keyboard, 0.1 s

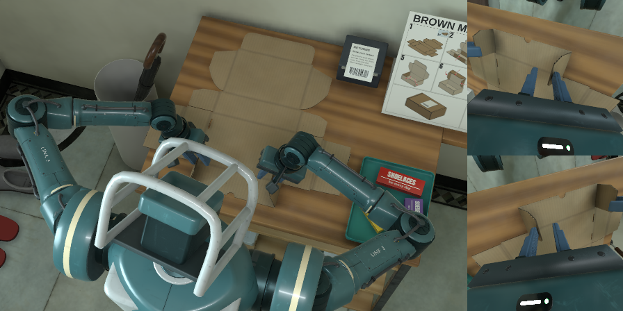R 40 1526 699, -33 94 10, -90 -35 27, 30. L -136 1527 752, 34 93 -11, -89 36 28, 30. Base. Camera 1613, -3 89 45, 100 3 0

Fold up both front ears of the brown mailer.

R> a6 f4 w2 j1 x2 L> d6 f4 s2 l1 x2
